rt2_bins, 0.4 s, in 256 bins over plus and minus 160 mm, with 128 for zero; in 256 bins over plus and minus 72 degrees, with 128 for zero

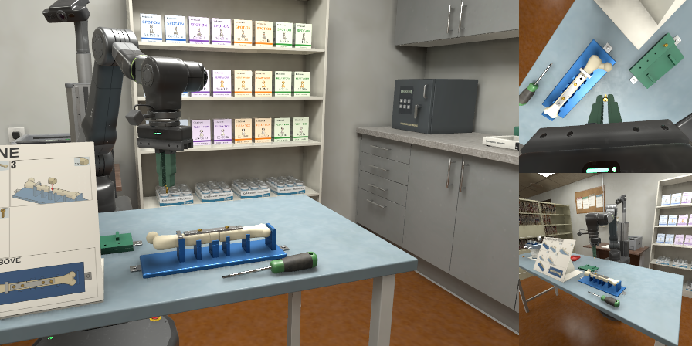R 645 173 1020, 0 0 -100, -68 -73 1, 8. Base. Camera 1522 51 1227, -91 35 -21, 36 93 1

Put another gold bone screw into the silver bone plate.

0 161 148 104 128 128 176 255 128 128 128
